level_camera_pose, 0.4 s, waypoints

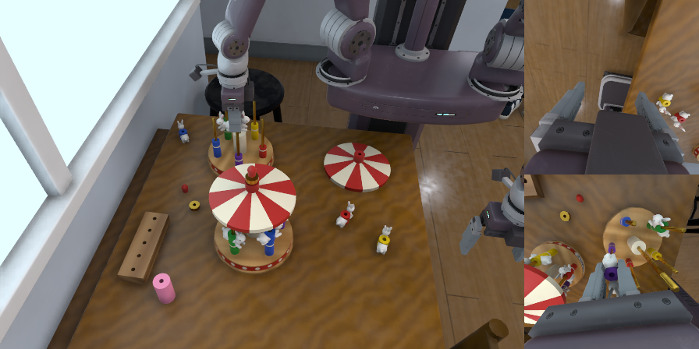R -67 640 776, 0 100 0, 2 0 100, 24. L 469 702 446, 0 100 0, -99 0 16, 94. Base. Camera 829, 0 73 68, 100 0 0
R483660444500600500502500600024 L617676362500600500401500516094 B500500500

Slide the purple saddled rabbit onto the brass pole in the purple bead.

R483662444500600500502500600000
